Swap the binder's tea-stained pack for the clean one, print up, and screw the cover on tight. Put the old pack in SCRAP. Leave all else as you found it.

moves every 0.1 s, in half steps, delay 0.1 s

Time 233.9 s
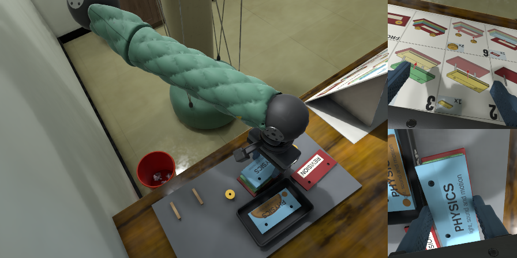C557 R527648315500600500438500579055e427570392 L628604391500600500586500550110e651558516

R500508502
R500508502
R499508504
R499506504
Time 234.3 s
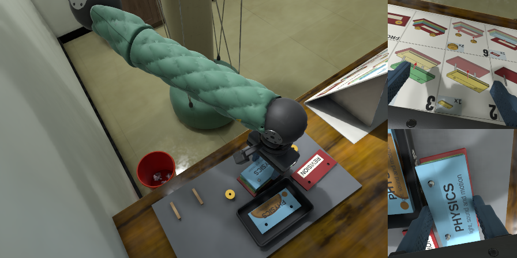C557 R527651315500600500438500579055e428571393 L628604391500600500586500550110e651558516

R500506502
R500506502
R500506502
hold
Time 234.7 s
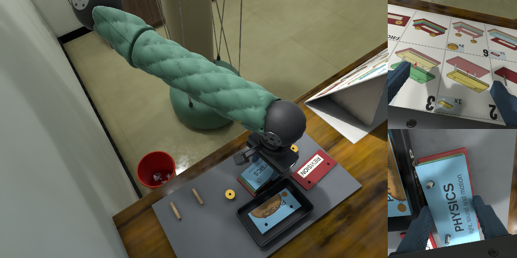C557 R527653315500600500438500579055e429572393 L628604391500600500586500550110e651558516

hold
hold
R498496501500500500515
hold
hold
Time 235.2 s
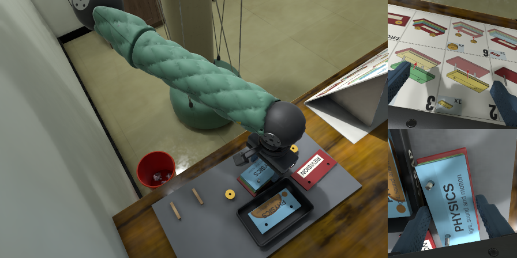C557 R527653315500600500438500579070e429572393 L628604391500600500586500550110e651558516

hold
R500488502
R500470502
R508454502
R524444502
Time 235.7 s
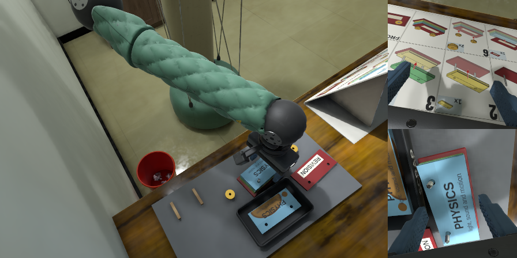C557 R527650315500600500438500579070e428571393 L628604391500600500586500550110e651558516

R553454503500500500505
R582472502
R596492503
R602498502
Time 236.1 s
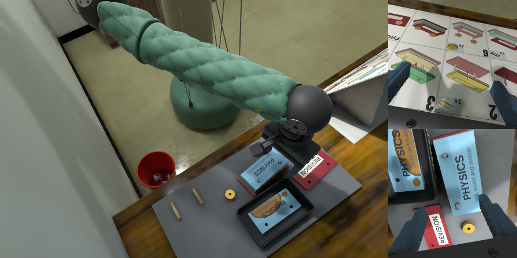C557 R538642315500600500438500579074e436569390 L628604391500600500586500550110e651558516

R592510504
R573528503
R543540502
R520538503
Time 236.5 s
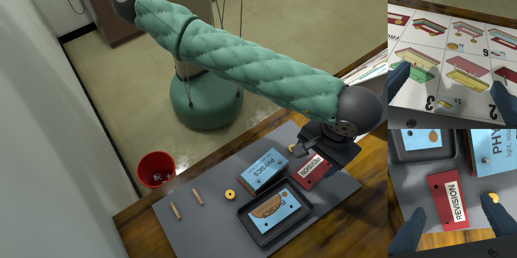C557 R558647315500600500438499579075e460568391 L628605391500600500586500550110e651558516

R500526502
R496512501
hold
hold
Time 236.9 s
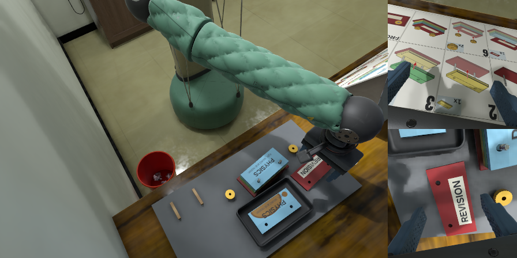C557 R560652315500600500438500579075e461568392 L628604391500600500586500550110e651558516

hold
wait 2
R496498501
hold
hold
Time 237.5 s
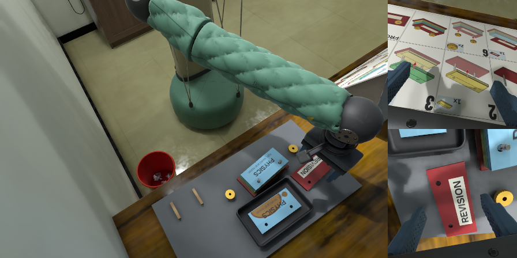C557 R560652315500600500438500579075e462568392 L628604391500600500586500550110e651558516

hold
R504512507
R509526513
R509532513
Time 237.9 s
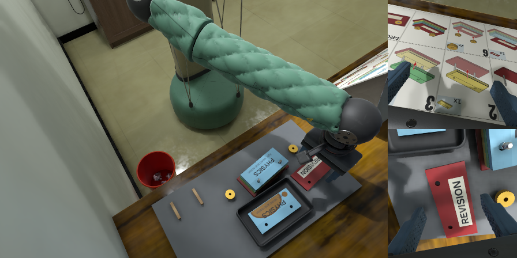C557 R560654315500600500438500579075e462569392 L628604391500600500586500550110e651558516

R505528505
R501518504
hold
R498498501
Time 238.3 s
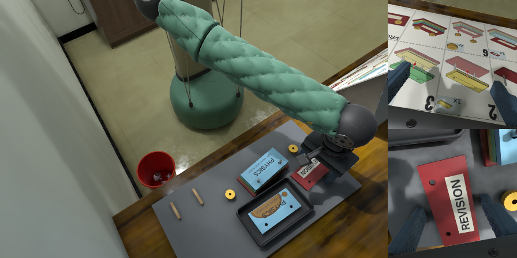C557 R562660316500600500438500579075e466570394 L628605391500600500586500550110e651558516

R498496501500502500475
hold
hold
hold
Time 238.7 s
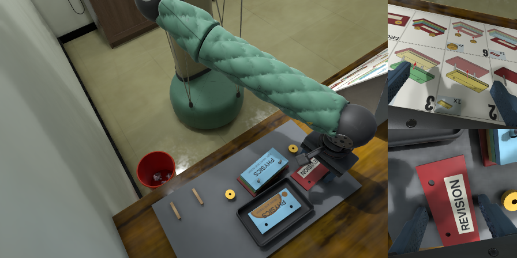C557 R562660317500600500439500579058e466570394 L628604391500600500586500550110e651558516

hold
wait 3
R496476501
R494454499
R487428495
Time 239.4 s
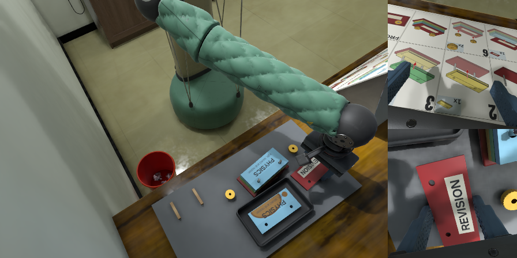C557 R562657316500600500439500579055e464570393 L628605391500600500586500550110e651558516

R477418492
R451432482e467478475
R433462478
R436486476
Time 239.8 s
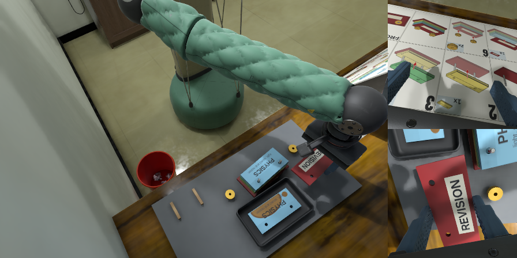C557 R557644314500600499439500579055e455568390 L628604391500600500586500550110e651558516

R452500484
R473502491
hold
hold
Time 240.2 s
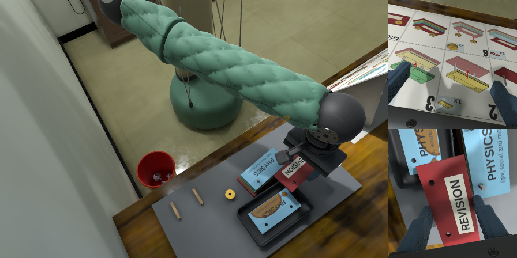C557 R546643310500600500439500579055e448567389 L628604391500600500586500550110e651558516

hold
hold
R482498506
R465498510
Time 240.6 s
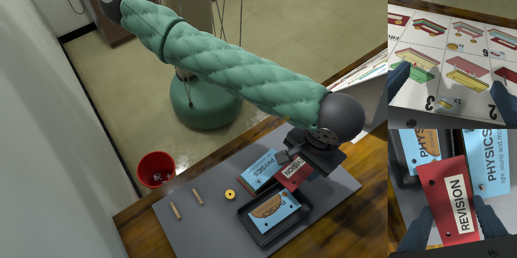C557 R546643311500600500439500579055e447567389 L628604391500600500586500550110e651558516

R448498512500500498500
R441498512
R439500512
R443502513
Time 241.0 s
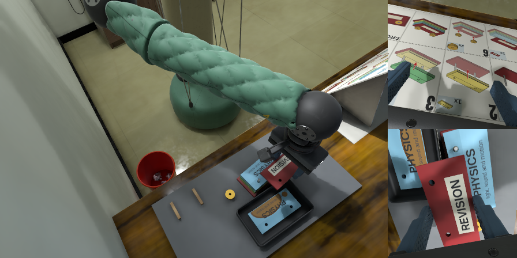C557 R536644313500600500439500579055e434569391 L628604391500600500586500550110e651558516

R454502511
R467506510
hold
R497498503
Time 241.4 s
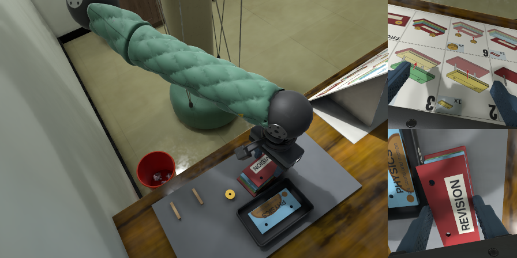C557 R527645315500600500439500579055e427570392 L628604391500600500586500550110e651558516

R500496502
hold
hold
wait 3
R501496502
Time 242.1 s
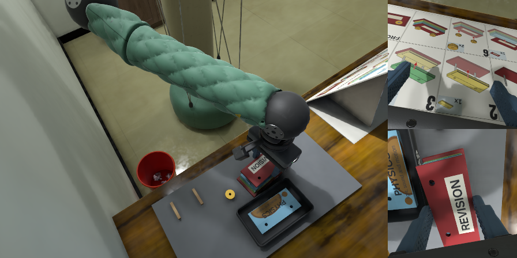C557 R527645315500600500439500579055e427570392 L628604391500600500586500550110e651558516

hold
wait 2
R497498503
R497502503
R500506502
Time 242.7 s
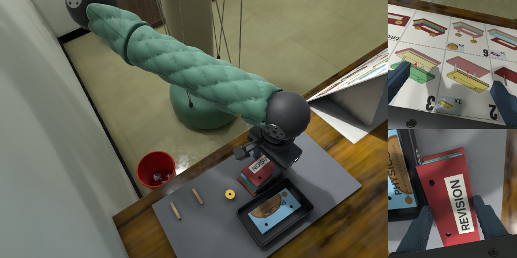C557 R527645315500600500439500579055e427570392 L628604391500600500586500550110e651558516

R500508502
R500506502
R500506502
R500508502
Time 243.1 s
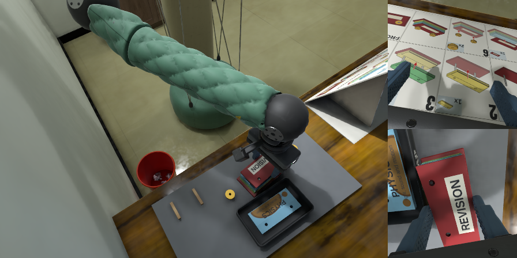C557 R527647315500600500439500579055e427571393 L628604391500600500586500550110e651558516

R500508502
R500508502
R499506504
R499504504
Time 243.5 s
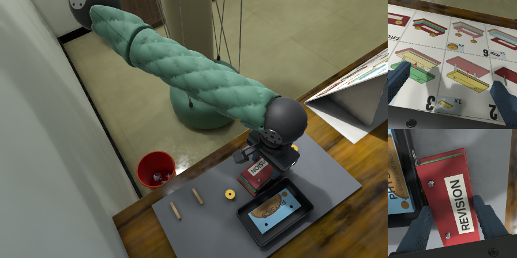C557 R527650315500600500439500579055e428571393 L628604391500600500586500550110e651558516

hold
hold
R500498502500500500515
hold
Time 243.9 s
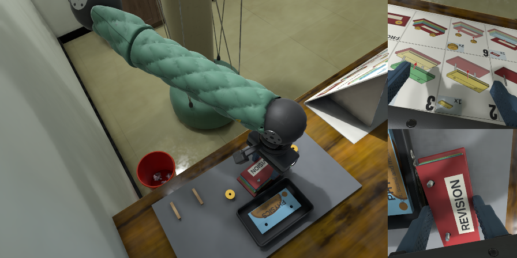C557 R527651315500600500439500579055e429571393 L628604391500600500586500550110e651558516

hold
hold
R498494501
R498480501
R501464504500498500500
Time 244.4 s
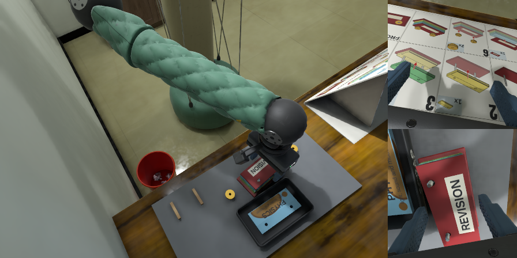C557 R527650315500600500439500579070e428571393 L628604391500600500586500550110e651558516

R517456514500484500500
R535460527500464500480
R557472543500444500500
R572488553500430500500
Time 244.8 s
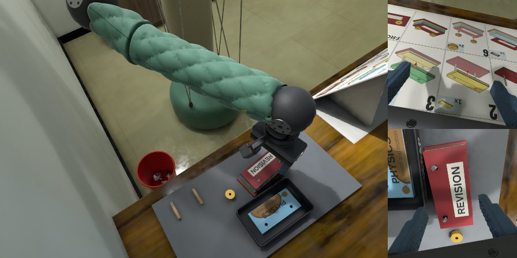C557 R531643318500600500429500570070e428569391 L628604391500600500586500550110e651558516

R578496560500422500500
R573500555500424500500
R556518542500442498500
R531540526500466498500
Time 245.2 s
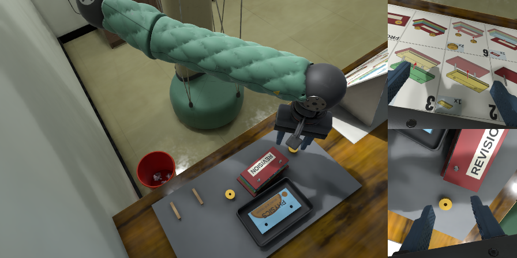C557 R549643330500600500402500518050e438568389 L628604391500600500586500550110e651558515

R509544513500486500500
R502534507
R498518501
hold
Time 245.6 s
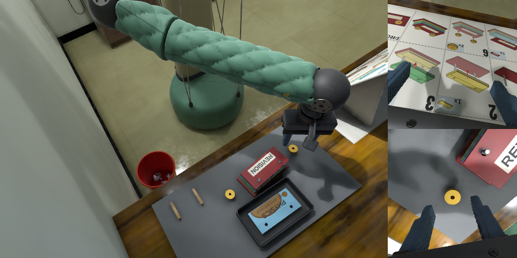C557 R551651332500600500400500508050e441570391 L628604391500600500586500550110e651558516

hold
hold
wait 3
R496498499
hold
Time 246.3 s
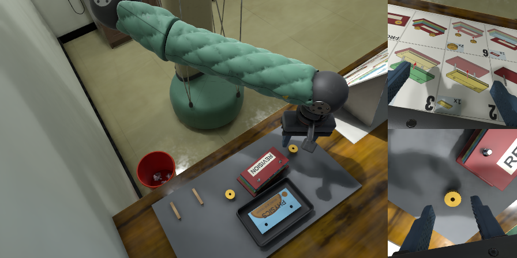C557 R551652332500600500400500508050e441570391 L628604391500600500586500550110e651558516

R498496501
hold
R498498501500496500494
R498502501500484500500
R498508501500470500500
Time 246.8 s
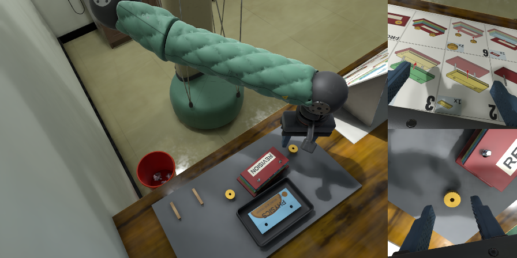C557 R551652332500600500400500507050e441570391 L628604391500600500586500550110e651558516

R500514500500458500500
R500518500500456498500
R500522502500468498500
R496524501498484500500
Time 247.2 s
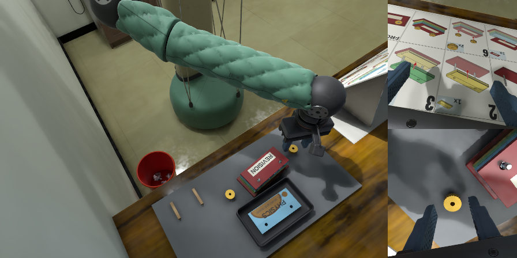C557 R551656332500600500402500480044e442569390 L628604391500600500586500550110e651558516

R498516501498494500500
R500506502500498500472
hold
hold
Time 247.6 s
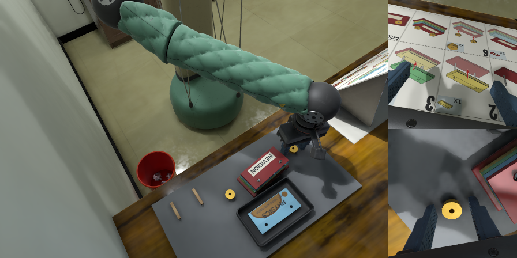C557 R551660332500600500404500473038e443569391 L628604391500600500586500550110e651558516

hold
hold
hold
R498482501
R498464501500498500500
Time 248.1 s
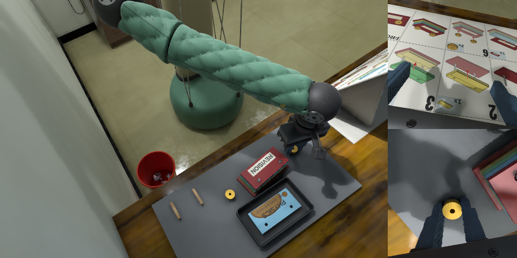C557 R551660332500600500404500473024e443569391 L628604391500600500586500550110e651558516

R496444499500496500500
R491434494500494500500
R474432481500490500500
R458442469500488500500
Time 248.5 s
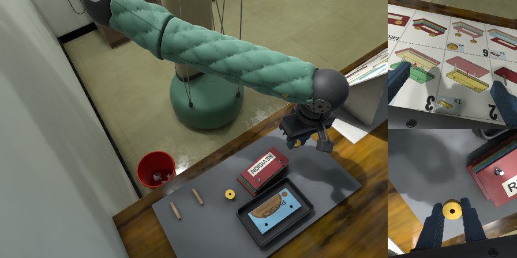C557 R550648331500600500405500469024e439566388 L628604391500600500586500550110e651558516

R448460459500488498500
R448480459500488498500
R457494467502490500500
R471498476500492502500
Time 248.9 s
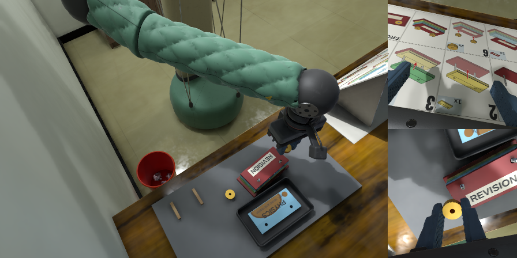C557 R539641323501600500408501461024e431561385 L628604391500600500586500550110e651558516

R486498490
hold
hold
hold
hold
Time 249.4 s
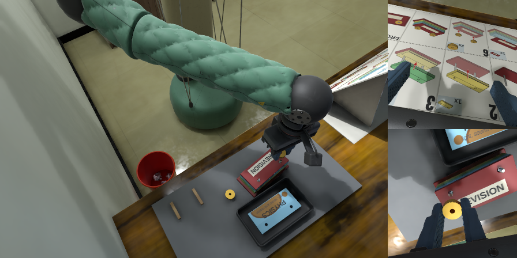C557 R537642320500600500409500459024e429560384 L628604391500600500586500550110e651558516

hold
R501502496
R504508491
R506512491
R503512497
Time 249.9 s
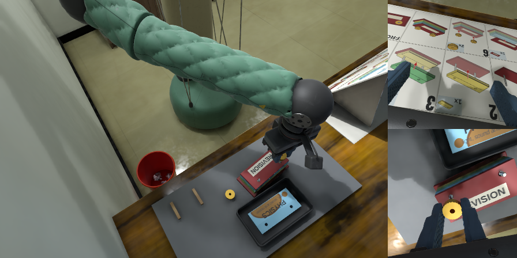C557 R537644319500600500409500459024e431560384 L628604391500600500586500550110e651558516

hold
R498498500
hold
hold
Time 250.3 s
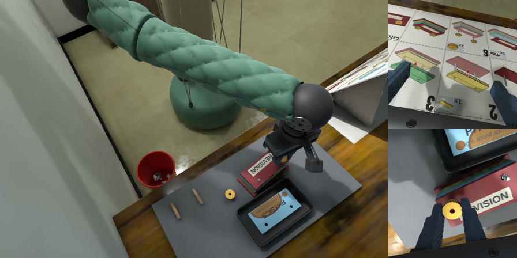C557 R537645318500600500409500459024e432561384 L628604391500600500586500550110e651558516

R500498502
R500502502
R500504502
R500506502500500498500
R500506502
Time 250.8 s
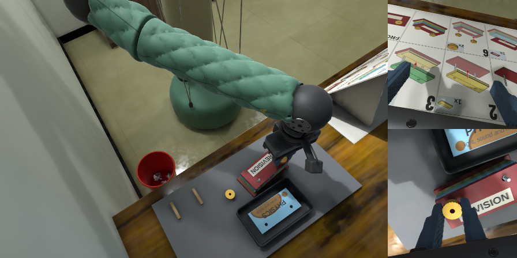C557 R538646318500600500409500459024e432561385 L628604391500600500586500550110e651558516

R497508503
R499506504
R500504502
hold
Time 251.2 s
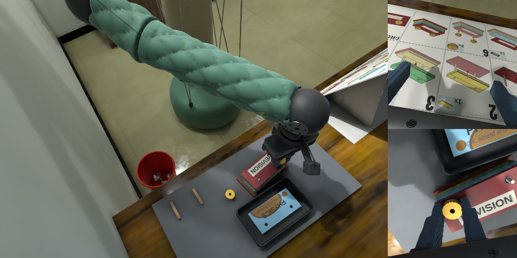C557 R537648318501600500409501459024e432562385 L628604391500600500586500550110e651558516

hold
R500498502500546500500
R500498502500592500500e528518513
R500500502500614500500
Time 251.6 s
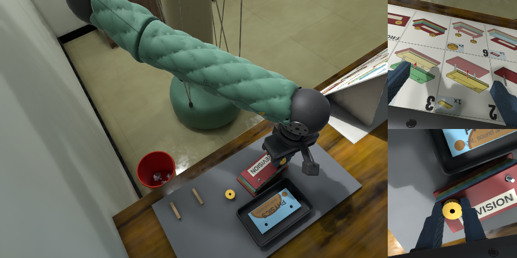C557 R538648318500600500405500470024e433563386 L628604391500600500586500550110e651558516

R500500502500614500500
R499502504500614500500
R499502504500612500500
R499502504502612500500
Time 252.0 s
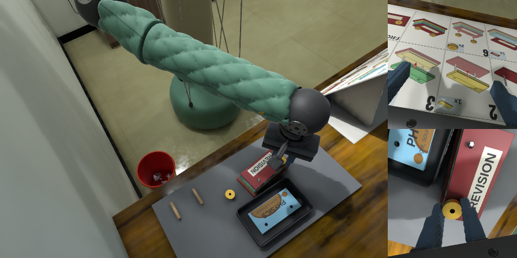C557 R538648318500600500414500550024e434568390 L628604391500600500586500550110e651558516

R499502504502612499500
R499502504500614498500
R500502502500612500500
R500502502502614500500
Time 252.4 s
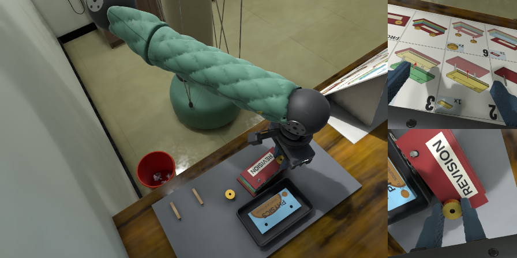C557 R537648318500600500479500598024e437575395 L628604391500600500586500550110e651558516

R500502502500612500500e540524522
R499502504500614500500
R500502502500614498500
R500502502500614498500
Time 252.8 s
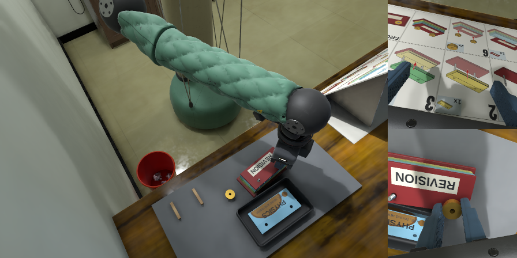C557 R537648318500600500557500582024e441581401 L628604391500600500586500550110e651558515

R500502502500614498500
R499502504500612500500
R499502504502614500500
R499502504502610499500e553514527
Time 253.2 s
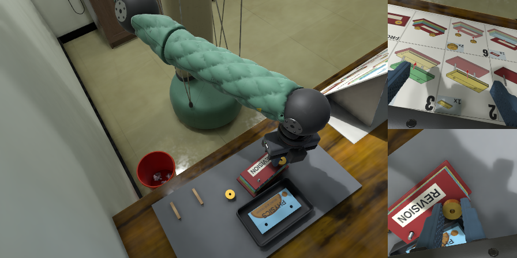C557 R537648318500600499599500511024e448587409 L628604391500600500586500550110e651558515

R499502504500612498500
R499500504500614500500
R499500504500614500500
R499500504500610498500
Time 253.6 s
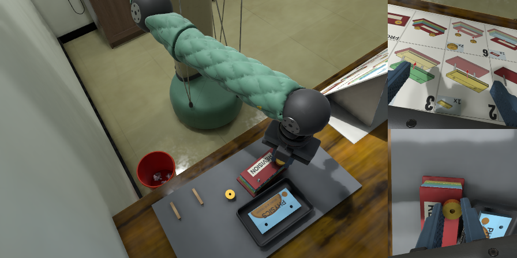C557 R537648318500600500575500434024e456592417 L628605391500600500586500550110e651558516

R499498504500606498511e556504522
R499498504500568500500
R500498502500526500500
hold
